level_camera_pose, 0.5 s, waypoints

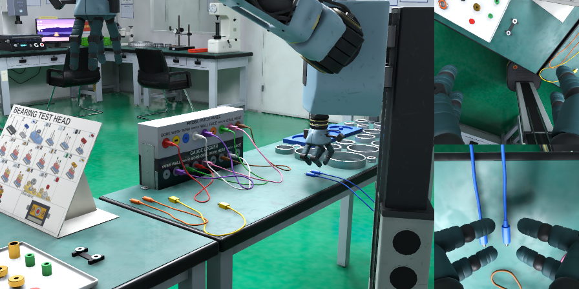R 332 501 1739, 1 100 0, -65 0 -76, 21, tips 19 -19 109, 19 18 109, -19 19 109, -19 -18 109. L -237 96 1094, 0 100 0, 20 0 98, 112, tips 19 66 131, 19 -66 131, -19 -66 131, -19 66 131. Base. Camera 538, 0 24 97, 100 0 0
R583625685501600500435500424021t500500500i500500500m500500500r500500500 L441524524500600500520500598112t500500500i500500500m500500500r500500500 B500500500

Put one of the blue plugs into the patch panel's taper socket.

R584637685502600498437500422011t500506500i500495500m500495500r500505500
